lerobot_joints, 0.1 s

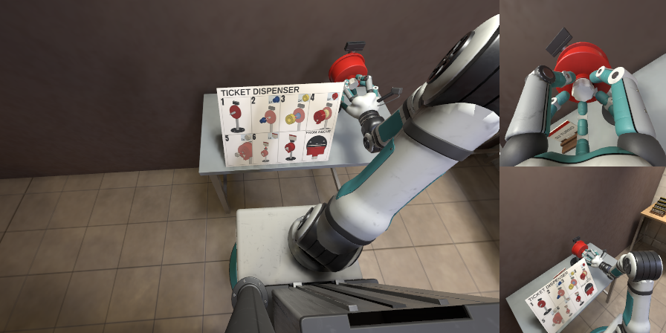R joints 42 20 135 -45 -71 -157, 585 -239 201, 100 1 -1, -1 10 -100, 47, tips 0 -32 146, 30 -10 147, 18 25 146, -19 26 147, -30 -10 147. Torso joints 565. Base. Camera 5 182 692, 47 -3 -88, -6 -100 0
{"j1.pos": 41.6, "j2.pos": 19.8, "j3.pos": 134.8, "j4.pos": -45.3, "j5.pos": -71.3, "j6.pos": -156.6, "grip.pos": 30, "thumb_x.pos": 0.0, "thumb_y.pos": -31.7, "thumb_z.pos": 146.1, "index_x.pos": 30.1, "index_y.pos": -9.7, "index_z.pos": 146.8, "middle_x.pos": 18.5, "middle_y.pos": 25.4, "middle_z.pos": 146.5, "ring_x.pos": -18.8, "ring_y.pos": 25.8, "ring_z.pos": 146.6, "little_x.pos": -30.5, "little_y.pos": -9.8, "little_z.pos": 146.9, "t1.pos": 565.3, "forward.pos": 0.0, "left.pos": 0.0, "turn_left.pos": 0.0}

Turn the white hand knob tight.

{"j1.pos": 41.5, "j2.pos": 20.0, "j3.pos": 134.6, "j4.pos": -45.2, "j5.pos": -71.3, "j6.pos": -156.1, "grip.pos": 22, "thumb_x.pos": 0.0, "thumb_y.pos": -24.7, "thumb_z.pos": 147.1, "index_x.pos": 25.1, "index_y.pos": -7.7, "index_z.pos": 146.8, "middle_x.pos": 13.5, "middle_y.pos": 19.4, "middle_z.pos": 146.5, "ring_x.pos": -13.7, "ring_y.pos": 19.8, "ring_z.pos": 146.6, "little_x.pos": -24.5, "little_y.pos": -7.8, "little_z.pos": 146.9, "t1.pos": 565.3, "forward.pos": 0.0, "left.pos": 0.0, "turn_left.pos": 0.0}
